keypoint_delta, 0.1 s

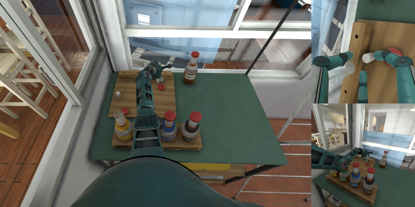R 14 654 670, 21 82 53, -30 57 -76, 51, tips 0 -33 152, 30 17 152, -29 17 152. Base. Head -8 55. Camera 729, 0 82 57, 100 0 0

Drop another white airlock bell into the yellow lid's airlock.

R505517512496505495501496506t500505500i496497500m504498500 B500500500 E501500
